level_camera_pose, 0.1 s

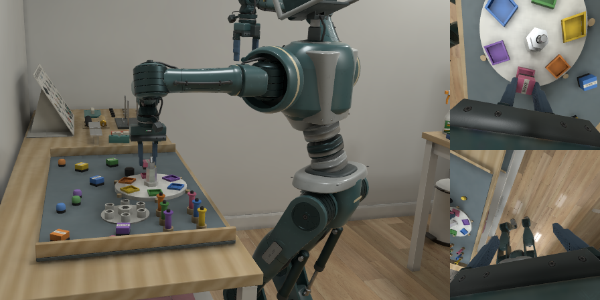R 83 168 1881, 0 100 0, 58 0 82, 110. L -229 483 1553, -1 100 -1, -96 -1 -28, 31. Base. Camera 557, 1 27 96, 100 -4 0
R521542720500600500558500582110 L443621638499600499404499472031 B500500500

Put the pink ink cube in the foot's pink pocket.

L443624638499600499404499472022
